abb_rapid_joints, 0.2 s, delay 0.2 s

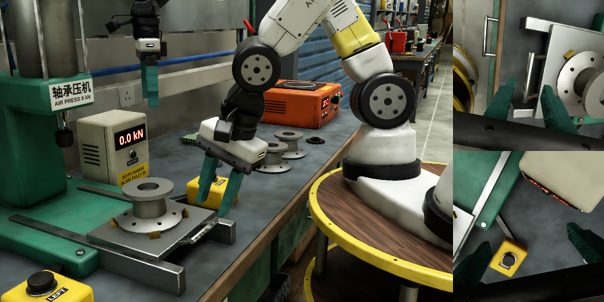R joints 23 22 -2 84 -8 70 -22, 563 -416 263, 0 0 -100, 0 -100 0, 110. L joints -24 20 -3 126 1 21 60, 505 -34 137, 21 -23 -95, 62 -72 31, 38. Camera 678 625 450, -27 -91 -30, -96 29 0
T_ROB_R: MoveAbsJ [23.1,21.9,-1.6,84.4,-8.2,70.0,-22.1], vmax, fine, tool0;
T_ROB_R: g_MoveTo 110.0;
T_ROB_L: MoveAbsJ [-24.3,19.7,-3.2,126.4,1.5,20.9,59.8], vmax, fine, tool0;
T_ROB_L: g_MoveTo 38.3;

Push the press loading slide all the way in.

T_ROB_R: MoveAbsJ [23.2,21.9,-1.6,84.4,-8.1,70.0,-22.1], vmax, fine, tool0;
T_ROB_L: MoveAbsJ [-25.7,21.9,-4.2,128.3,3.2,14.8,63.1], vmax, fine, tool0;
